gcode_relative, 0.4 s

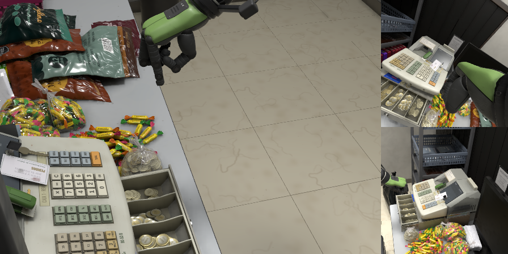R 424 -304 1058, 15 7 -99, 99 -3 15, 0, tips 21 44 81, 18 48 125, 6 44 74, -10 40 66. Camera 562 358 1538, -21 -72 -66, -97 26 2

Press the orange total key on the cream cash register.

G91 G1 X10.0 Y-19.4 Z-19.5 A1.7 B-10.0 C-2.1 S0.0
